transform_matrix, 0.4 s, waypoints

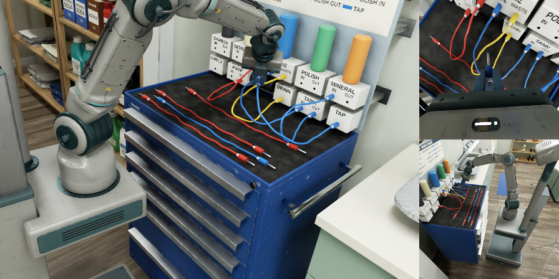R 590 -59 155, 36 36 -86, 70 -71 0, 14. Base. Camera -207 -839 588, 54 67 -51, 81 -58 8
matrix: 0.617 0.701 0.359 0.590 0.604 -0.713 0.356 -0.059 0.505 -0.003 -0.863 0.155; gripper: 0.014
base: 0.000 0.000 0.000

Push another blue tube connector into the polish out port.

matrix: 0.815 0.328 0.477 0.652 0.281 -0.945 0.170 -0.116 0.506 -0.004 -0.862 0.143; gripper: 0.000
base: 0.000 0.000 0.001
